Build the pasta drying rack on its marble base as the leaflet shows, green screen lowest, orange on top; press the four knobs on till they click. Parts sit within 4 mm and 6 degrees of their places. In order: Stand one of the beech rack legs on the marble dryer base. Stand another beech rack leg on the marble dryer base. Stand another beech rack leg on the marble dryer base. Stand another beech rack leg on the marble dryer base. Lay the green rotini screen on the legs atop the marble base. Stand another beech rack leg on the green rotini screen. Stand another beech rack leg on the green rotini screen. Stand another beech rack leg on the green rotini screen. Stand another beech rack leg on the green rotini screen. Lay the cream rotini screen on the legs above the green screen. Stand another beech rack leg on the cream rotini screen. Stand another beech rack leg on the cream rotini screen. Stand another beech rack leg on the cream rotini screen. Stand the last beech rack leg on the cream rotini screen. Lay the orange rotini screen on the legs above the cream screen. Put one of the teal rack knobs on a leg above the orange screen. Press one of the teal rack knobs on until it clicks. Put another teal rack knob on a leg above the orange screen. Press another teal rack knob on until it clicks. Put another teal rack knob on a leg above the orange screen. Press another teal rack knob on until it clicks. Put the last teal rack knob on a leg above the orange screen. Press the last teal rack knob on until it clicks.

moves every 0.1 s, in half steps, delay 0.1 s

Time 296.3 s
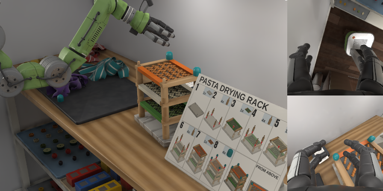C524 R513622653584555500500500400046t518469646i518531646m482530647r482470647e413641624 L263685722500600500582500442126t518574647i518426647m482426647r482574647e288650655

R408530532501500508500
R408546532501500508500
R410552530499500508500
R410554530499500510500
R410556532501498510500
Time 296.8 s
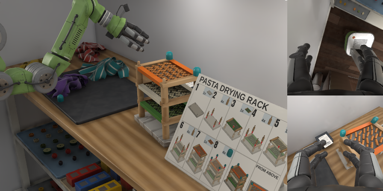C524 R485635663579561501501500400044t518470646i518530646m482530647r482470647e397649624 L263685722500600500582500442126t518574647i518426647m482426647r482574647e287650655

R410554530501498510500
R408554530499500510500
R408554532499500510500
R410554532501500508500
R410554530501498508500
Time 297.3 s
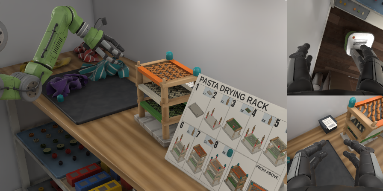C524 R460650672575566502502500400044t518470646i518530646m482530647r482470647e383655620 L263685722500600500582500442126t518574647i518426647m482426647r482574647e287650655

R410554530499498510500
R410554530499498510500
R410556530501498510500
R410554530501498510500
R408554530499498510500
